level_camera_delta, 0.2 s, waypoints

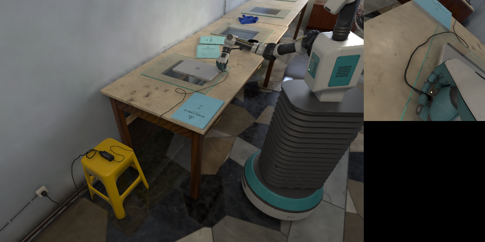R 302 790 1509, 0 100 -9, -53 -8 -84, 0, tips 18 36 107, 19 53 109, 7 45 63, -10 42 56, -22 42 51. Base. Camera 1579, -1 65 76, 100 2 0

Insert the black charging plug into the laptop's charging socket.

R498500501517500489500t502519487i504482486m500500501r500500500l500500500 B500500500
